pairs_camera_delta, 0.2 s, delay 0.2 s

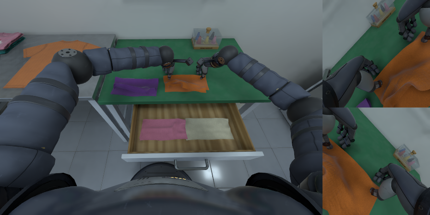R 226 -190 699, 0 52 85, -24 -83 51, 24, tips 15 27 124, 21 66 126, 4 66 125, -13 67 122, -27 69 109. L 51 -189 698, 0 52 85, -20 83 -51, 23, tips 15 -28 125, 21 -66 125, 4 -66 126, -12 -66 122, -28 -69 109. Base. Head 0 57. Camera 1264, 0 -54 -84

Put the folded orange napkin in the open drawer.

R: position x=+0 y=+1 z=+2 grip=-1 thumb thumb_x=+0 thumb_y=+0 thumb_z=+0 index index_x=+0 index_y=-1 index_z=+0 middle middle_x=+0 middle_y=+0 middle_z=+0 ring ring_x=+0 ring_y=+0 ring_z=+0 little little_x=+0 little_y=+0 little_z=+0 | L: position x=+0 y=+3 z=+5 rotation rx=+0.1 ry=+0.0 rz=-0.1 grip=+1 thumb thumb_x=+0 thumb_y=+0 thumb_z=+0 index index_x=+0 index_y=+0 index_z=+0 middle middle_x=+0 middle_y=+0 middle_z=+0 ring ring_x=+0 ring_y=+0 ring_z=+0 little little_x=+0 little_y=+0 little_z=+0 | base forward=+0 left=+0 turn_left=+0.0
